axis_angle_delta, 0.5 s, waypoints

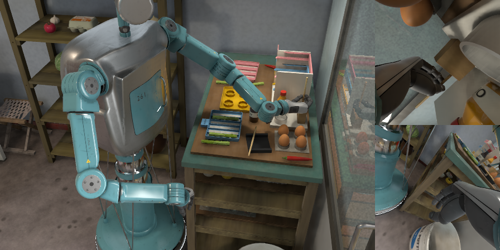R 350 -117 683, 0 0 -100, -10 100 0, 19, tips 15 30 124, 24 64 125, 6 64 126. L 592 516 913, -5 100 3, -100 -5 6, 4, tips 15 -36 125, 24 -56 126, 7 -55 126. Base. Camera 891 -976 1836, -42 69 -59, 87 50 -3

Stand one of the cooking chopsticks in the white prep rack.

right position: 0.0 0.0 0.0; gripper: 1.9; thumb: 0.0 0.0 0.0; index: 0.0 0.0 0.0; middle: 0.0 0.0 0.0
left position: 0.0 0.0 0.0; gripper: 1.7; thumb: 0.0 0.6 0.0; index: 0.0 -0.7 0.0; middle: 0.0 -0.8 0.0
